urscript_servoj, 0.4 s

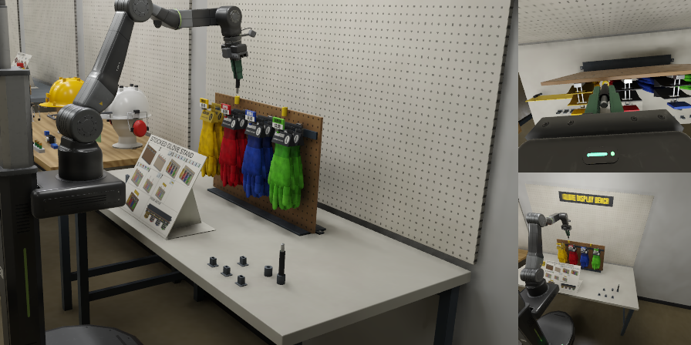R joints -7 35 50 -2 83 7, 684 4 497, 21 0 -98, 0 -100 0, 15. Torso joints 535. Base. Camera -588 -1922 718, 57 78 -25, 82 -58 4
servoj([-0.1208, 0.6186, 0.8694, -0.0288, 1.4439, 0.1164])
rq_move(221)
set_torso([0.535])
set_base([0.000, 0.000, 0.0000])

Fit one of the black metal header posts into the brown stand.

servoj([-0.1185, 0.6183, 0.8713, -0.0282, 1.4421, 0.1142])
rq_move(255)
set_base([0.000, 0.000, -0.0001])
